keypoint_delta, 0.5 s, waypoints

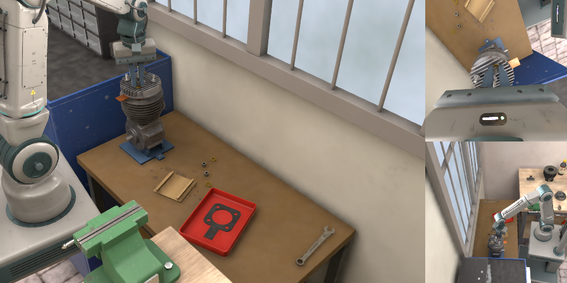R -206 665 1132, 0 100 0, -95 0 -31, 12. Base. Camera 943, 1 61 79, 100 -2 0

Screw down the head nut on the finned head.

R500500501510500499489500500 B500500500
